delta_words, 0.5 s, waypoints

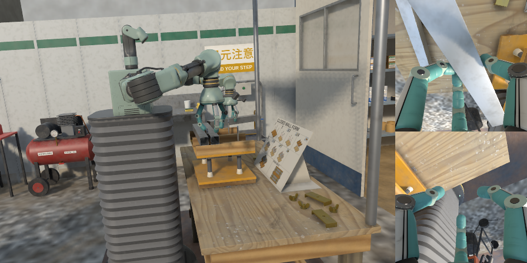R 45 224 1116, 0 100 0, -76 0 -65, 60, tips 0 -38 146, 32 19 147, -33 19 146. L 189 335 1896, 0 100 -1, 53 -1 -85, 27, tips 0 41 147, 12 -9 143, -3 -9 143. Base. Camera 537, -1 21 98, 100 7 0

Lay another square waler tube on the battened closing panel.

R near 1 tipaway 0t500500500i500500500m500500500 L left 17 up 118 near 77 tipnear 1 ccw 26 close 15t500470490i500517495m502523491 B500500500
